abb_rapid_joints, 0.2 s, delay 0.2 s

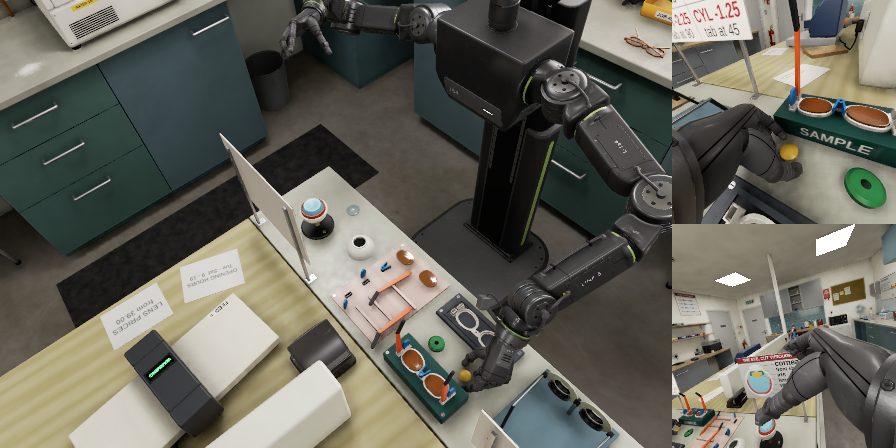R joints 23 72 17 132 87 -48 69, 439 -223 359, 34 84 -42, 90 -17 40, 81, tips 13 -10 103, 18 89 104, 3 90 105, -11 90 102, -24 88 86. L joints 71 75 -86 87 57 -32 88, 600 462 12, 40 -40 -83, -71 -71 0, 23, tips 13 -15 104, 13 -64 105, 5 -36 62, -8 -34 56, -17 -33 50. Torso joints 700. Base. Camera 924 672 1021, -28 -54 -79, -79 59 -13
T_ROB_R: MoveAbsJ [22.6,71.6,16.9,132.1,86.6,-48.5,69.2], vmax, fine, tool0;
T_ROB_R: g_MoveTo 80.6;
T_ROB_R: Set_thumb [12.5,-10.4,103.3];
T_ROB_R: Set_index [17.8,89.0,104.3];
T_ROB_R: Set_middle [3.3,89.6,105.3];
T_ROB_R: Set_ring [-10.6,89.9,102.2];
T_ROB_R: Set_little [-23.6,87.8,85.8];
T_ROB_L: MoveAbsJ [70.9,75.2,-85.8,86.7,56.6,-31.9,87.7], vmax, fine, tool0;
T_ROB_L: g_MoveTo 23.0;
T_ROB_L: Set_thumb [12.8,-14.6,104.3];
T_ROB_L: Set_index [12.6,-64.1,105.3];
T_ROB_L: Set_middle [5.4,-36.4,62.4];
T_ROB_L: Set_ring [-8.3,-34.0,55.6];
T_ROB_L: Set_little [-17.5,-32.7,49.8];
Set_torso [699.9];
Set_base [0.0,0.0,0.0];

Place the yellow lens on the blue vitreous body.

T_ROB_R: MoveAbsJ [22.7,71.7,16.6,132.0,86.6,-48.3,69.2], vmax, fine, tool0;
T_ROB_L: MoveAbsJ [70.8,75.0,-85.8,86.5,56.5,-31.9,87.9], vmax, fine, tool0;
T_ROB_L: g_MoveTo 6.4;
T_ROB_L: Set_thumb [11.9,-26.9,104.3];
T_ROB_L: Set_index [12.6,-52.0,105.3];
T_ROB_L: Set_middle [5.6,-36.3,62.7];
T_ROB_L: Set_ring [-8.4,-34.0,55.8];
T_ROB_L: Set_little [-17.2,-32.8,49.1];
Set_base [0.2,0.1,0.0];
